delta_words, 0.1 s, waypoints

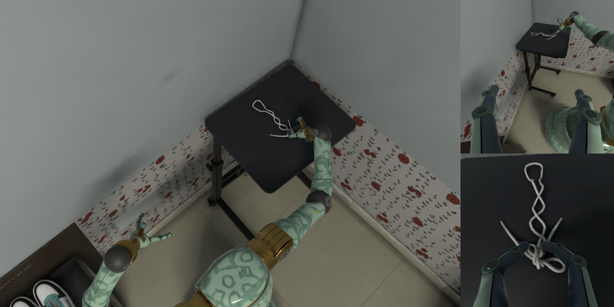R 295 1499 899, -48 71 52, 73 0 68, 14, tips 0 -14 95, 0 10 95. L -171 1250 423, 45 54 72, 83 6 -56, 83, tips 0 50 96, 0 -49 97. Camera 2291, 3 88 47, 100 -4 0

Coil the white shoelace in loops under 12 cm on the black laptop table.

R down 8 away 1 tipaway 0 open 12t500496501i500508502 L right 0 tipaway 0
